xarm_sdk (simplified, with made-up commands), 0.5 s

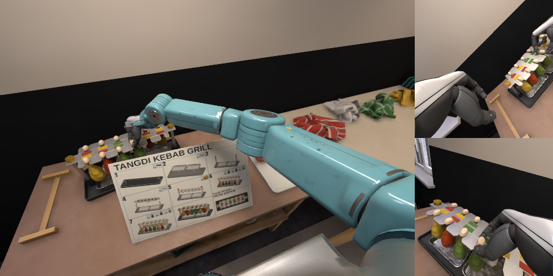R 605 92 181, -11 42 -90, 95 32 3, 9, tips 15 30 124, 15 61 126, 7 45 64. L 489 372 334, 0 0 -100, -100 0 0, 20, tips 15 -22 124, 15 -71 126, 6 -43 74. Base. Head -20 46. Camera 118 -27 629, 66 -24 -71, -34 -94 0
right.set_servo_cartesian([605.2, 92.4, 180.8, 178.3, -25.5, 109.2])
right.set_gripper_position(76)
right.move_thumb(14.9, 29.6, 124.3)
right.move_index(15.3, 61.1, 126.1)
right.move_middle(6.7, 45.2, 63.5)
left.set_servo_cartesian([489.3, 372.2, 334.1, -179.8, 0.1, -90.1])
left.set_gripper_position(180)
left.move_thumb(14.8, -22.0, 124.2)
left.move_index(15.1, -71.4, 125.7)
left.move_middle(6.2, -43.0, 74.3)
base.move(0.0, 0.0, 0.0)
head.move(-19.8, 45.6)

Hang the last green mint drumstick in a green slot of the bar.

right.set_servo_cartesian([604.7, 91.2, 176.6, 178.3, -25.5, 109.2])
right.set_gripper_position(0)
right.move_thumb(15.4, 33.6, 123.3)
right.move_index(15.8, 56.6, 124.6)
right.move_middle(6.6, 45.2, 63.4)
left.set_servo_cartesian([489.2, 372.4, 333.8, -179.8, 0.1, -90.1])
left.set_gripper_position(182)
left.move_thumb(14.6, -22.1, 124.2)
left.move_index(14.9, -71.3, 125.7)
left.move_middle(6.1, -43.2, 74.5)
head.move(-19.6, 45.6)
